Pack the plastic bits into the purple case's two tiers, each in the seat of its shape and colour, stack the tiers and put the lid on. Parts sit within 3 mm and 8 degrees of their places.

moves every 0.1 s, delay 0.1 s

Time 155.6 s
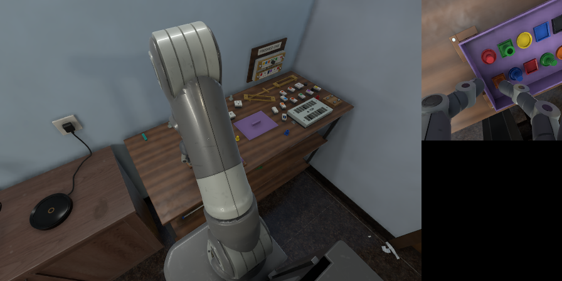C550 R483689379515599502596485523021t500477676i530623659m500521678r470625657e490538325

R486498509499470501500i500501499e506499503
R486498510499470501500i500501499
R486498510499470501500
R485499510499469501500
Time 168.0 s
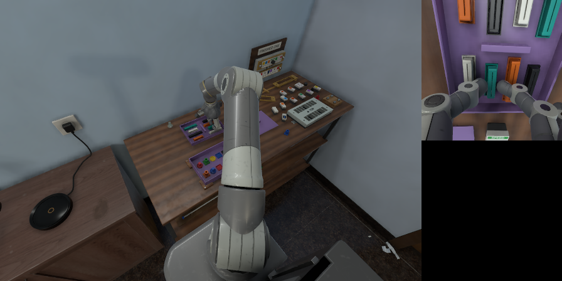C550 R502701453506599511449494586014t500481675i530610668m500518678r470610668e520579366

hold
Rt500496501
Rt500495501m500501500
R500499500
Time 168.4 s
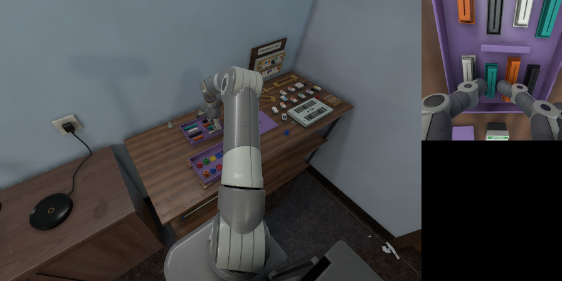C550 R502701453506599511449494586014t500481675i530610668m500518678r470610668e520579366

R500497500
R500495500t500496501
R500493500t500497501
R500494500t500500501i500505497r500505497
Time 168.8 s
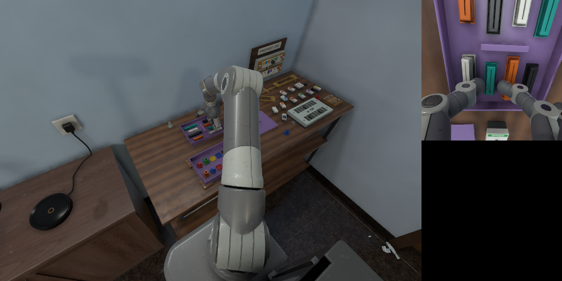C550 R502700453506599511449494586019t500477676i530610668m500519678r470610668e520578366

Rt500501500i500509493r500509493
Ri500511492r500511492
Rt500502499i500509493r500509493
R500499500i500506495r500507495
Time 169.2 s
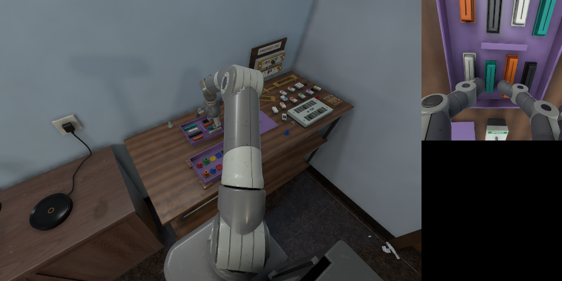C550 R502699453506599511449494586018t500477676i530621660m500519678r470621660e520577365

R500494500i500503497r500503497
R500486500500499499500
R499477498500497500500
R498470497500495500500t500498500m500503500r500501499
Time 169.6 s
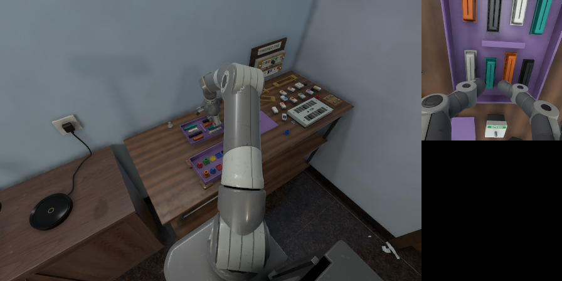C550 R502693453506599511447494585017t500478676i530624657m500519678r470624657e521574363

R497463493499494500500
R494459488499493501500e506474483
R490458480499493501500e506470479
R487461473499492500500e503467475
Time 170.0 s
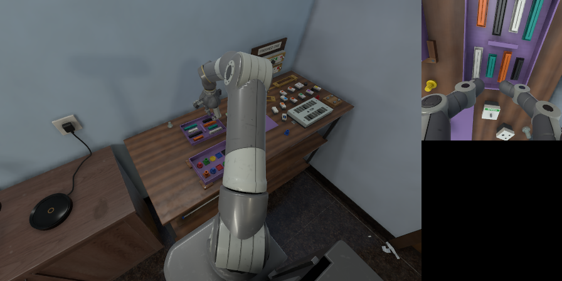C550 R499676448504599511439494579022t500476676i530624657m500522678r470624657e522562356

R482467467499492500500
R480473462499492500500
R479480458499492501500
R478485456498492501500
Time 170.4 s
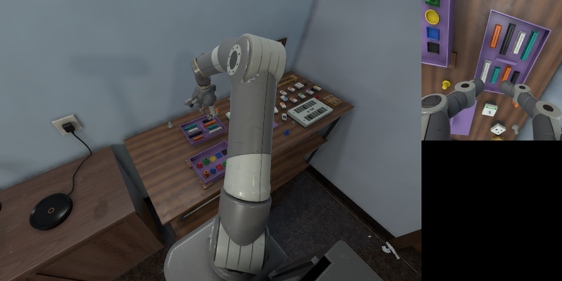C550 R491664432502599512429493571022t500476676i530624657m500522678r470624657e522548343

R477490455498492500500
R477494455499491500500
R477497454498492501500
R477499455498492501500
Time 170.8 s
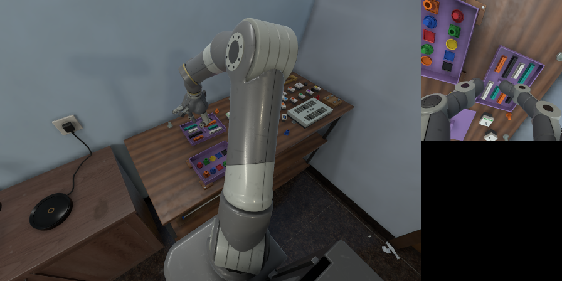C550 R481660412500599511421494561022t500476676i530624657m500522678r470624657e519538331

R477500455498492500500e496487478
R476500454499492500500e496488478
R477500455499492501500
R477501455498491501500
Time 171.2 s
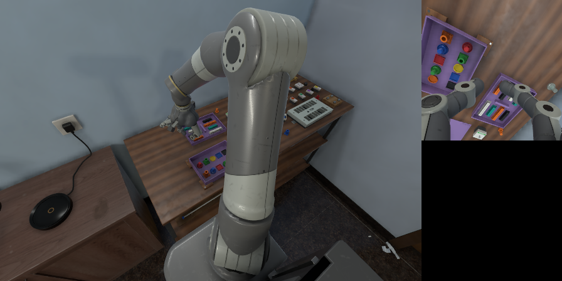C550 R470660392499600510414494551022t500476676i530624657m500522678r470624657e517532321

R476503455498491500500
R477505456499492500500
R480508460499493500500
R483510467499494501500
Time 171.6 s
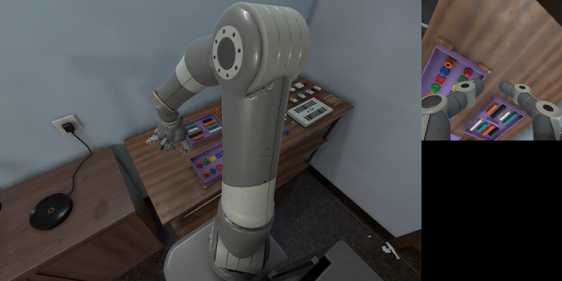C550 R460663373498600508408495539022t500476676i530624657m500522678r470624657e513529313

R489513479499495501500
R494514488499496500500
R498510495
R499503499
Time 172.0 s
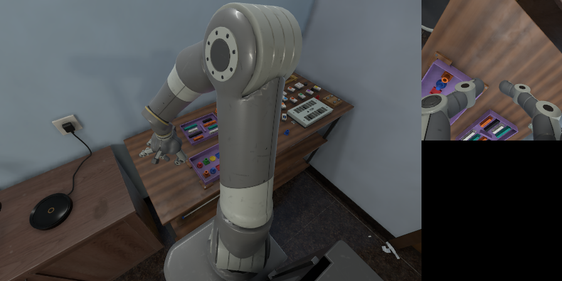C550 R457668366497600507406495534022t500476676i530624657m500522678r470624657e511529314

hold
hold
hold
B500500496
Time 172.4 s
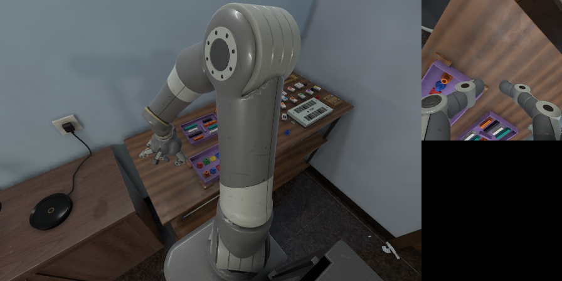C550 R457668366497600507406495534022t500476676i530624657m500522678r470624657e511529314

B499500490
B499500483
B499500476
B498500470
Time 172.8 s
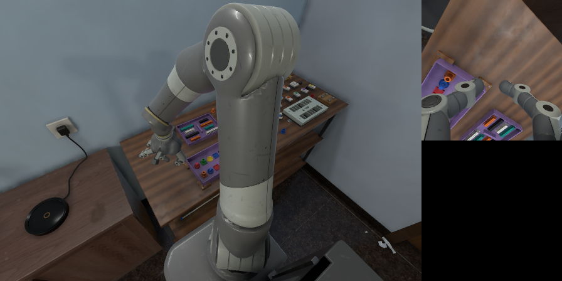C550 R457668366497600507406495534022t500476676i530624657m500522678r470624657e511529314

R501500501 B497500464
B497500457
B497500451
B497500446
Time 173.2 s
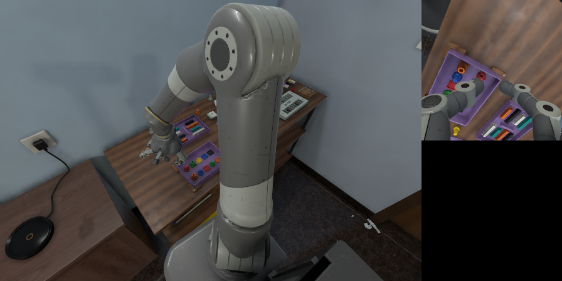C550 R457668366497600507406495534022t500476676i530624657m500522678r470624657e511529314

B496500441
B496500436
B495500432
B495500428
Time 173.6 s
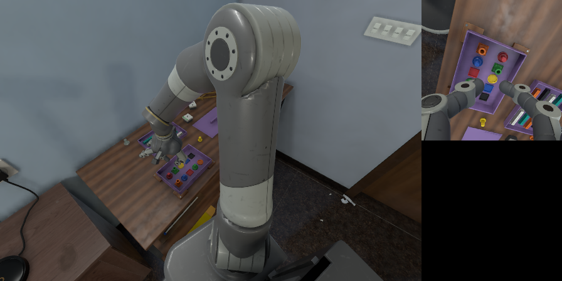C550 R457668366497600507406495534022t500476676i530624657m500522678r470624657e511529314

R501500500 B495500425
B495500422
B495500420
B495500418
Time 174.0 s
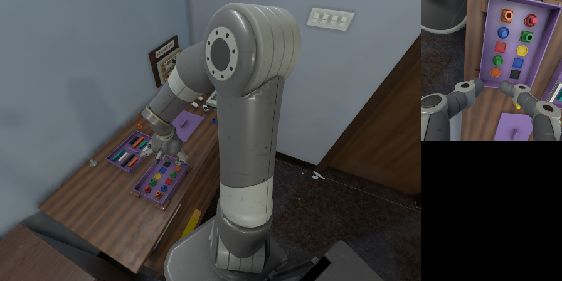C550 R457668366497600507406495534022t500476676i530624657m500522678r470624657e511529314

B494500417
B494500416
B494500416
B495500416
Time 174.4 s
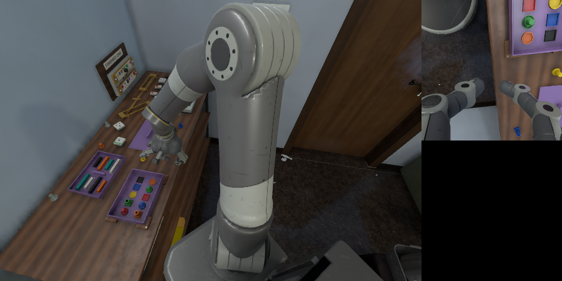C550 R457668366497600507406495534022t500476676i530624657m500522678r470624657e511529314

B495501417
B495501419
R500500500 B494500422
B495500425
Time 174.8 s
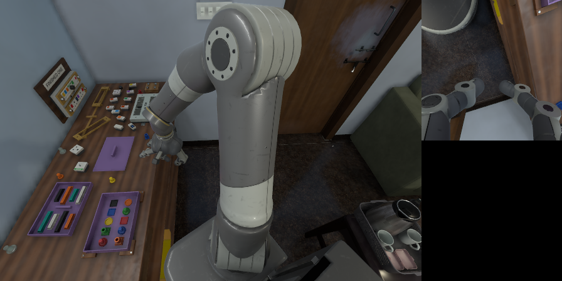C550 R457668366497600507406495534022t500476676i530624657m500522678r470624657e511529314

B495500428
B495500432
B495500436
B496500441
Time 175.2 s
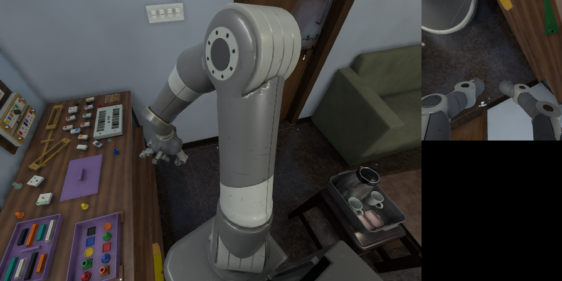C550 R457668366497600507406495534022t500476676i530624657m500522678r470624657e511529314

B497500447
R499500500 B497500452
B497500458
B497500464
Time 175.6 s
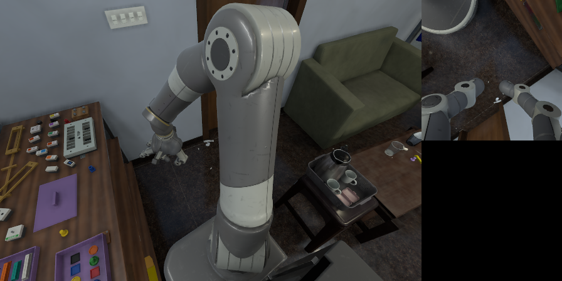C550 R457668366497600507406495534022t500476676i530624657m500522678r470624657e511529314

B498500470
B499500477
R499500499 B499500484
B499500491
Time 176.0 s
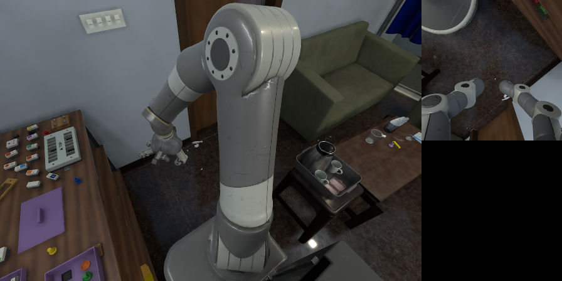C550 R457668366497600507406495534022t500476676i530624657m500522678r470624657e511529314

hold
B504500500
B511500500
B518500501
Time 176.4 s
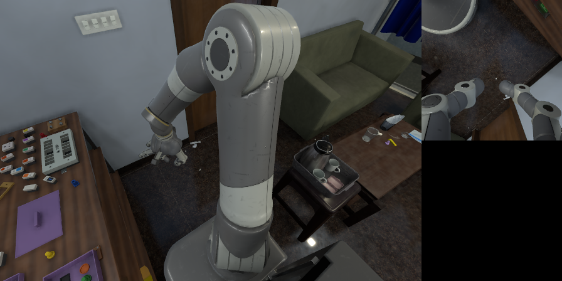C550 R457668366497600508406494534022t500476676i530624657m500522678r470624657e511529315

B525500501
B531500502
B537500502
B543500502
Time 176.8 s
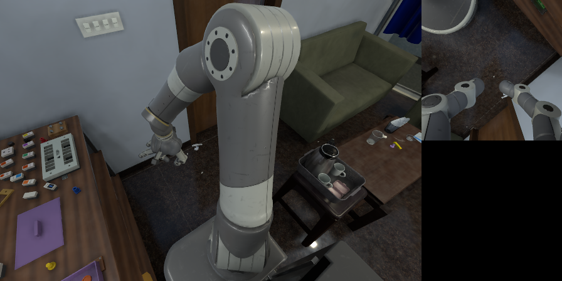C550 R457668366497600507406495534022t500476676i530624657m500522678r470624657e511529314

B549500501
B553500501
B557500500
B561500500
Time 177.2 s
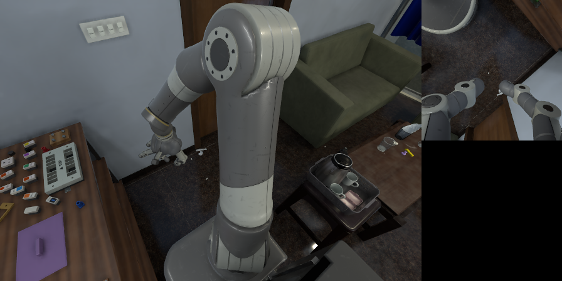C550 R457668366497600507406495534022t500476676i530624657m500522678r470624657e511529314

B565500500
B568500500
B570500500
B571500500
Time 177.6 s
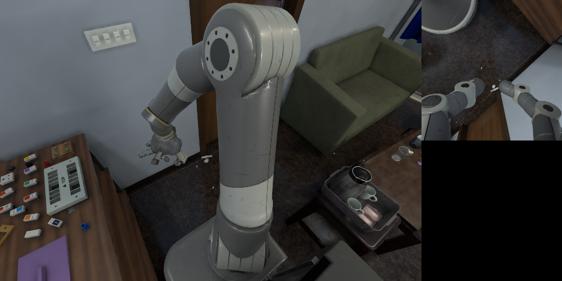C550 R457668366497600507406495534022t500476676i530624657m500522678r470624657e511529314

B571500500
B571500500
B571500500
B570500500
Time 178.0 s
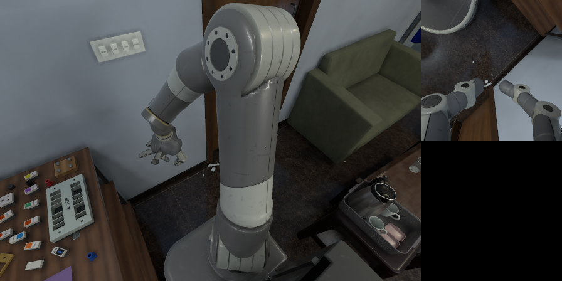C550 R457668366497600507406495534022t500476676i530624657m500522678r470624657e511529314

B568500500
B565500500
B562500500
B558500500
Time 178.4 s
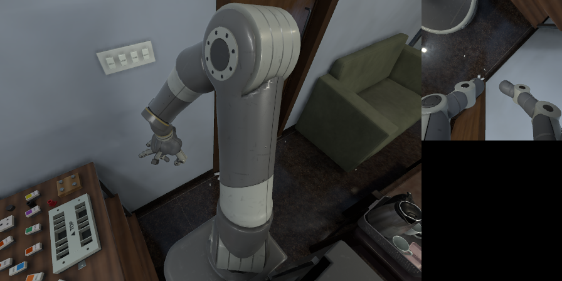C550 R457668366497600507406495534022t500476676i530624657m500522678r470624657e511529314

B554500500
B549501500
B544501501
B538500499
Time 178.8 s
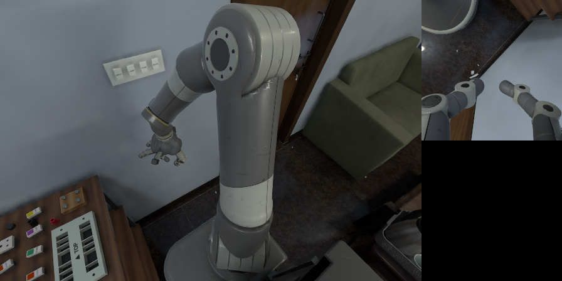C550 R457668366497600507406495534022t500476676i530624657m500522678r470624657e511529314

B532500498
B525500499
B519500500
B512500500
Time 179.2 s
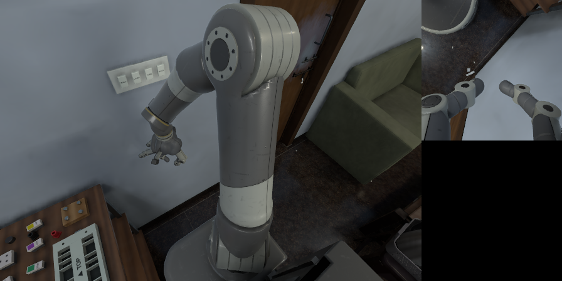C550 R457668366497600507406495534022t500476676i530624657m500522678r470624657e511529314

B506500500
B501500502
B500500508
B501500515
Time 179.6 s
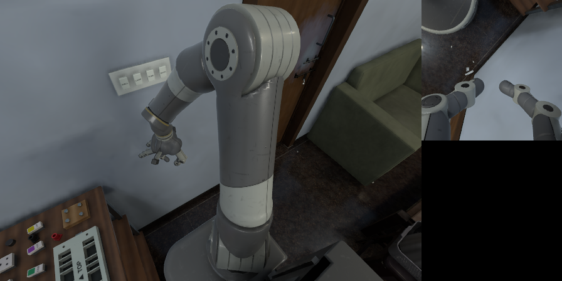C550 R457668366497600507406495534022t500476676i530624657m500522678r470624657e511529314

B502500522
R499500500 B502500529
B502500535
B502500541
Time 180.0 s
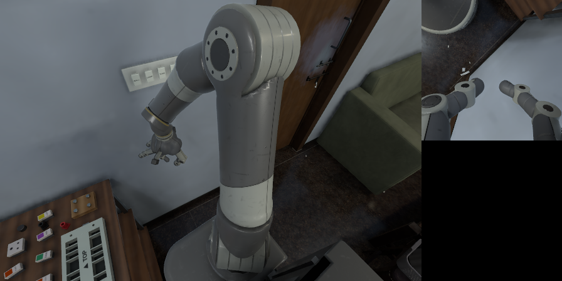C550 R457668366497600507406495534022t500476676i530624657m500522678r470624657e512529314

B503501546
B504501552
B504501557
B504501561
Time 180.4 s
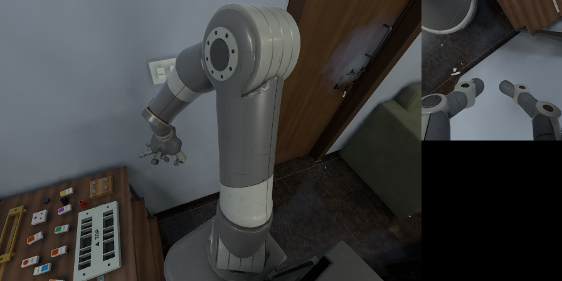C550 R457668366497600507406495534022t500476676i530624657m500522678r470624657e511529314

R500500499 B505501565
B505501570
R499500500 B505501574
B505501576
